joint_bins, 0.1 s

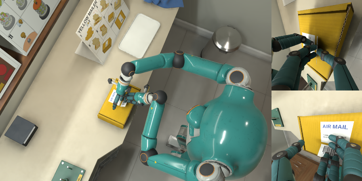R joints 72 25 -37 74 75 -85 140, 549 26 929, 2 50 -87, -1 -87 -50, 66, tips 0 -42 145, 12 40 147, -12 41 147. L joints 61 12 -47 105 9 -111 63, 501 -11 922, 64 8 -76, -77 2 -64, 0, tips 0 8 145, 12 -7 147, -12 -7 147. Torso joints 472. Base. Camera 404 449 2390, 5 -34 -94, -92 -38 9

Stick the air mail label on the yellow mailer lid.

128 128 128 128 128 128 128 148 128 128 128 128 129 128 128 128 128 128 128 128 130 128 126 128 5 128 128 128 128 128 128 128 128 128 128 128 128 128
